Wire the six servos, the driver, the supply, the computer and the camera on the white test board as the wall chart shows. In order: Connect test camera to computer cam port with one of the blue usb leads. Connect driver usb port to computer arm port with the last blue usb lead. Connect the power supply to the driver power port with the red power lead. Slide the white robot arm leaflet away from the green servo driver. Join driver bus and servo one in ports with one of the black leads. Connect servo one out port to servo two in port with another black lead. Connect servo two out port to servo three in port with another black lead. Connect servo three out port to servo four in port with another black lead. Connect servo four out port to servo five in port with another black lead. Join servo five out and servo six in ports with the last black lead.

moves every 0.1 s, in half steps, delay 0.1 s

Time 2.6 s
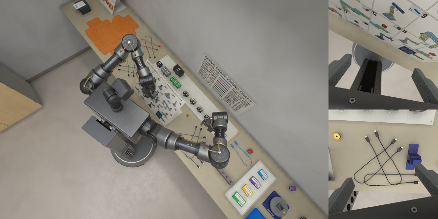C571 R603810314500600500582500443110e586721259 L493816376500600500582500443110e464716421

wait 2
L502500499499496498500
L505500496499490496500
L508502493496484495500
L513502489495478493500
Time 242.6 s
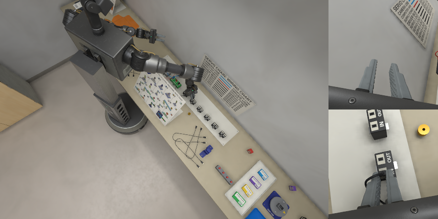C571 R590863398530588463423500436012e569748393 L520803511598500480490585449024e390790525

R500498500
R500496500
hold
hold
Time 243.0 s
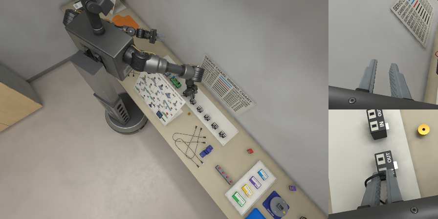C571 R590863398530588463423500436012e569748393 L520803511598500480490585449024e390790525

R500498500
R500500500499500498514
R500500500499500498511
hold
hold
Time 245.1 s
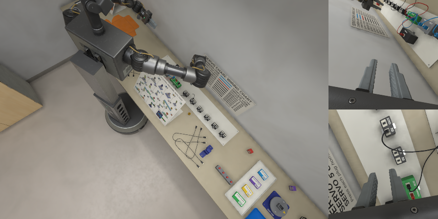C571 R583828420514599492413508452023e571728375 L499794535572538442463592515024e389747553

R492450541525512510540 L449486523531522514540
R490450544525512510540 L445486520531522514540
R492450541523512511540 L444486516531520516540
R492450543522512509540 L443484512531520516540e494418506
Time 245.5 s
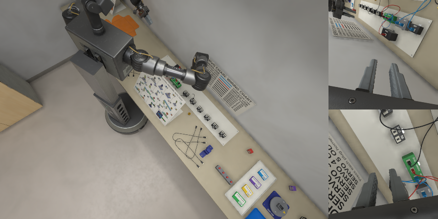C571 R582818429508599508408510461028e570724368 L488792539558557442459582540026e389732557

R492450543524512508529 L441486508531520516531
R492450543524512508500 L436486506532518518500
R492448543525512510500 L435484502530516519500
R492448543525512510500 L432484499531516521500
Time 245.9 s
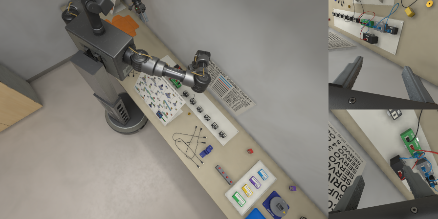C571 R580808438503597524405510471072e568723364 L476789541543575450457566562072e386717558

R492448543524512508500 L428484496531516521500
R492448543524512508500 L426484495533514520500
R492448543525512510500 L424484491533514520500
R492446543525512510500 L424484489532512523500
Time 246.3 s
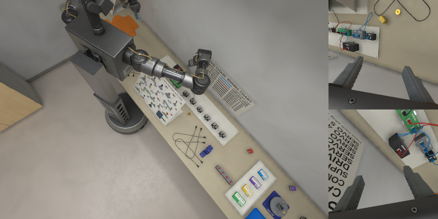C571 R579798446500592539402508481072e567721360 L462785541527590465457544579072e383704557

R493448541524512508500 L421484486532512523500
R494446543524512508500 L420484484532510523500
R493448541524512508500 L420484484532508523500e500444483
R495454538522510507500 L431486485526506520500e507450483
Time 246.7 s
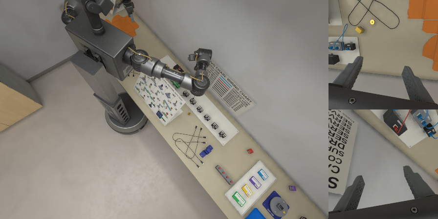C571 R577787455498584554401504490072e566721357 L446782539511598485459519589072e380693555

R498464529517508507500 L445488488521504516500
R499480515 L468494493512502510500
hold
R499500503
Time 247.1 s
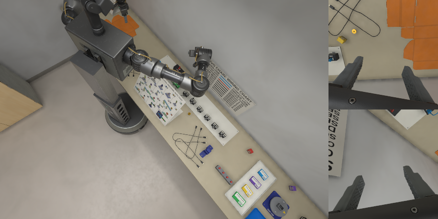C571 R577779461498577564400500497072e565720356 L434780536500600500461500592072e381685552

hold
hold
hold
hold
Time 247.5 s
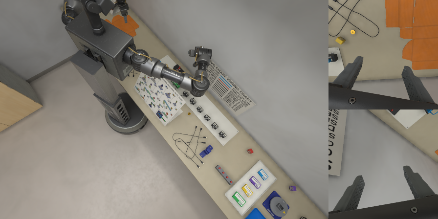C571 R577779461498577564400500496072e565720356 L434780536499600500461499592072e381685552

L501500496
hold
hold
hold
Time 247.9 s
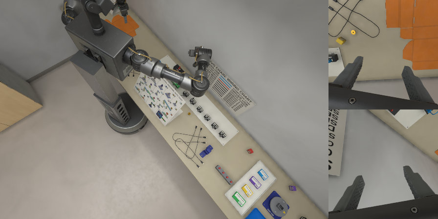C571 R576779461498577564400500496072e565720356 L434780536499600500461499592072e382685552

L500500500 B500500497
B500500488
B501500474
R503500497 B501500459
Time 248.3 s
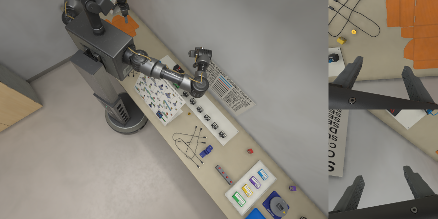C571 R577779458499577564400500498072e565720354 L437780536500600500463500593072e383685552

R504500494 L505500496500502500500 B501500446
B501500437
L503498497 B501500429
R499498498500502500500 B501500423
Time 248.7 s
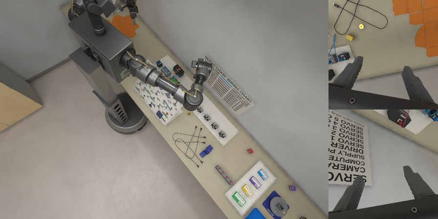C571 R583780431509577563401500514072e555720334 L456780531500600500479500598072e403685556

R497498499 B502500421
B502500422
L500500500 B502500424
B501500430
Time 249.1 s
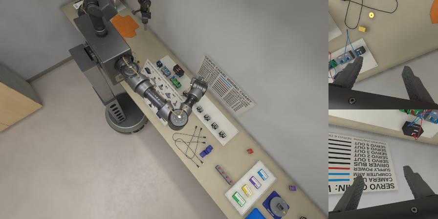C571 R582779394524577559407500537072e533720305 L482780519500600500501500600072e435685555

B501500438
B501500449
B501500461
R500500506 L498500505 B500500475
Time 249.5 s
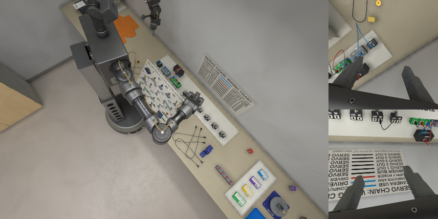C571 R577779366533577555414500552072e512720286 L498780506500600501518500598072e461685549

R500500506500498500500 L498502505
R500500506 L496500506 B492500499
L497500503 B478500503
B462500504
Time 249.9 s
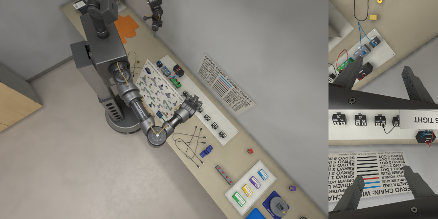C571 R574780361534577554416500554072e505720281 L500780504499600500521500598072e466685547

B451500506
B443500506
B440500506
B442500506
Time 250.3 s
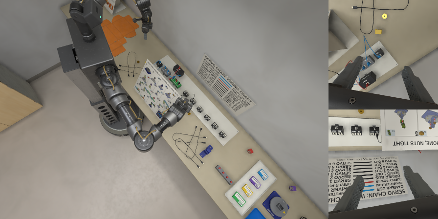C571 R555779355534577554415500553072e490720275 L479780496500600500520500598072e447685541

B450500505
B463500504
B478500502
hold
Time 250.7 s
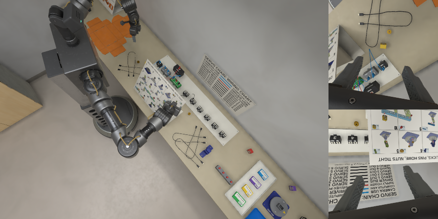C571 R538779349534577555414500552072e473720268 L460779489500600501519499598072e427685533

hold
hold
hold
hold
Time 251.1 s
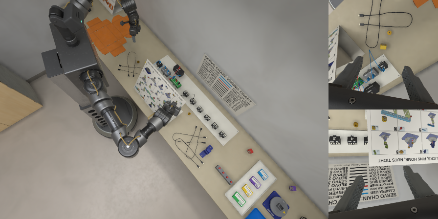C571 R539780350533577555414500551072e471720267 L460780490500600500518500598072e424685532

hold
L484518497
L478544499497502499500
L466572500493502498500
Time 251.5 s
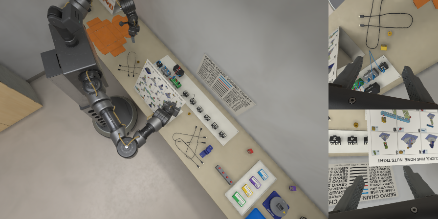C571 R537779349533577555414500552072e471720267 L458782489500600500519500598072e425686532

L455588499493502498500
L446594498495500498500
L445594496495500498500e497574522
R498500501 L445592496
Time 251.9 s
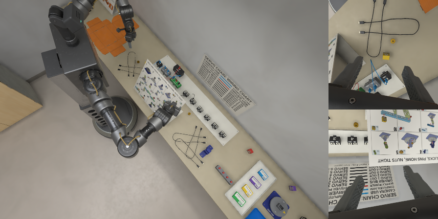C571 R538779349533577555414500552072e471720267 L449800489501600496520504598072e424699538

L447594494497500499500
L449594495497500499500
L448596498
L446596498
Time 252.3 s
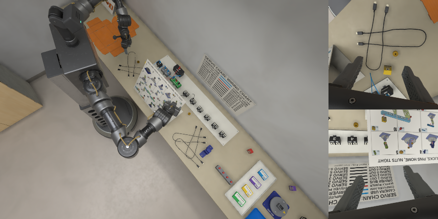C571 R538780349533577555414500552072e471720267 L439819488502600494520505598072e423715541

L445594496502498499500e476604509
L445594496
L447594496502498499500
L448594498504498501500
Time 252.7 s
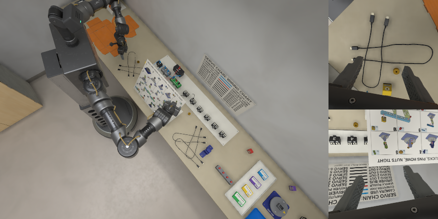C571 R538780349533577555414500552072e471720267 L428838487502600495519505598072e419736543

L447592496e457592494
L456580495504500501500e461582491
L461568497504500501500e469564490
L474548499504500501500e483542489
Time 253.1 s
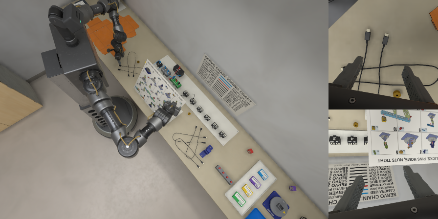C571 R538780349533577555414500552072e471720267 L418856486501600498518502598072e411754542

L480532499
L491516499
hold
L500500500
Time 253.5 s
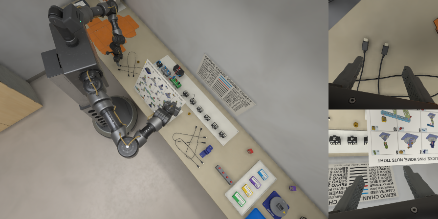C571 R538780349533577555414500552072e471720267 L415862486500600500518500598072e408760540

hold
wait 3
L503500501
hold
hold
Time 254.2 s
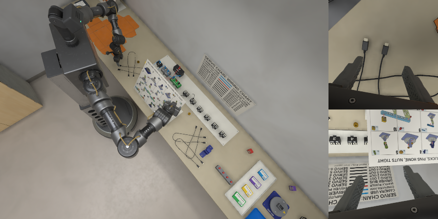C571 R538780349533577555414500552072e471720267 L415862486500600500518500598072e408760541

hold
L500508500500500500460
L500518500500500500460
L498528501501500502462
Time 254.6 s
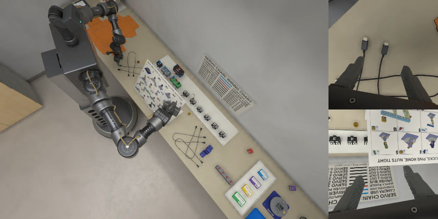C571 R538780349533577555414500552072e471720267 L415863486500600500518500598061e408760540

L499532503
L498536501
L501536502
L500534500
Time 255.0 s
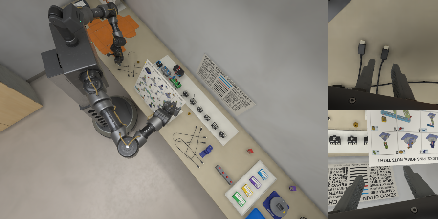C571 R538780349533577555414500552072e471720267 L415870486499600500518500598030e407764539

L501532502
L498528501
L498522501
L500516500
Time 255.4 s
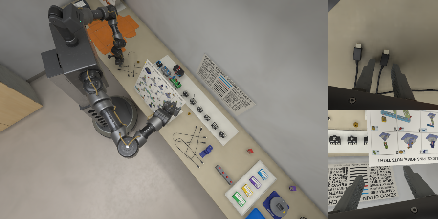C571 R538780349533577555414500552072e471720267 L415876486500600500518500598030e406768537

L500510500
hold
hold
L500502500500500500470
hold
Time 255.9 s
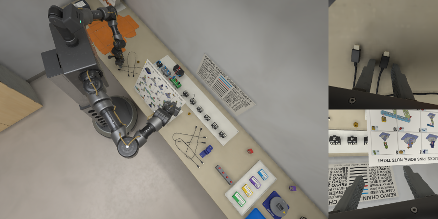C571 R538780349533577555414500552072e471720267 L415878486500600500518500598030e406769536

hold
hold
hold
hold
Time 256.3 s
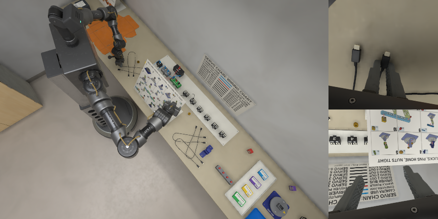C571 R538780349533577555414500552072e471720267 L415878486500600500518500598012e406769536

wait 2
L501484502
L502464506500504500500
L509450520500516500500
L514448533500528500500
L519458540500536500500e489460527
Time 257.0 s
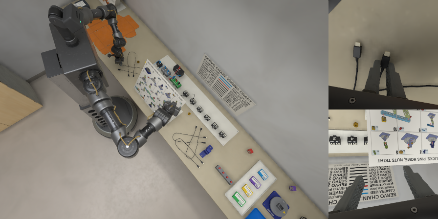C571 R538780349533577555414500552072e471720267 L416872488500600500522500597012e406765539

L521470541500538500500e485468524
L524482542500538500500
L526488542500538500500
L527492539500538500500
